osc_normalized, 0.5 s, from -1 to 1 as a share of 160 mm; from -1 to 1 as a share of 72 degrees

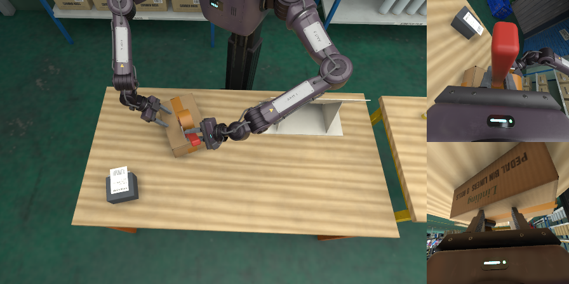R 512 -68 120, -27 62 -73, -92 -40 0, 61. L 581 125 273, 37 -82 -43, -42 -56 71, 22. Base. Camera 881 438 1153, -34 -23 -91, -54 84 -1

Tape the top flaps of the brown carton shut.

[0.000, 0.002, 0.000, 0.000, 0.000, 0.000, -0.09, 0.226, 0.309, -0.082, -0.062, 0.042, 0.000, 0.99, 0.000, 0.000, 0.000]
